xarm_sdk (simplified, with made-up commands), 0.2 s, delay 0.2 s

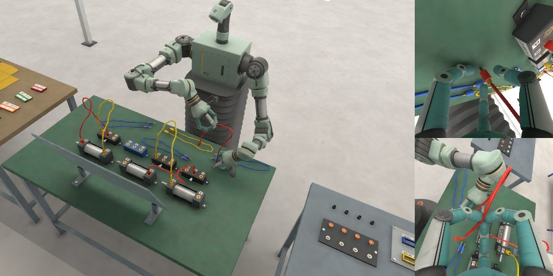R 408 151 281, 6 70 -71, 100 -9 0, 6, tips 0 -12 132, 8 6 132, -9 7 131. L 410 195 30, 1 -60 -80, 91 -33 26, 40, tips 0 29 147, 24 -14 147, -24 -14 146. Base. Camera 1346 515 1234, -65 -27 -71, -44 90 6
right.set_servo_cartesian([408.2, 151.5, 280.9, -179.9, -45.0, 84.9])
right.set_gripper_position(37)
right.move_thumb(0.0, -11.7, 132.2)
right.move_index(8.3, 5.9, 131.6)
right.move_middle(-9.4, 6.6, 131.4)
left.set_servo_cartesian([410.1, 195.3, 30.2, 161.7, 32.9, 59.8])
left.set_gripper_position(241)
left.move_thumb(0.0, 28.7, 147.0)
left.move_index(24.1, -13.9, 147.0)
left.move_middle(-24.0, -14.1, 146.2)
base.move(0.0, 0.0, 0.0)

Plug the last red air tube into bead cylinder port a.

right.set_servo_cartesian([408.2, 151.5, 281.1, -179.9, -44.9, 84.9])
right.set_gripper_position(0)
right.move_thumb(0.0, -8.4, 129.9)
right.move_index(4.6, 2.9, 129.0)
right.move_middle(-5.4, 3.6, 128.4)
left.set_servo_cartesian([411.3, 195.1, 30.7, 161.7, 32.9, 59.8])
left.set_gripper_position(202)
left.move_thumb(0.0, 22.7, 147.0)
left.move_index(19.1, -10.9, 147.0)
left.move_middle(-21.0, -12.1, 147.2)
base.move(0.0, -0.1, 0.0)
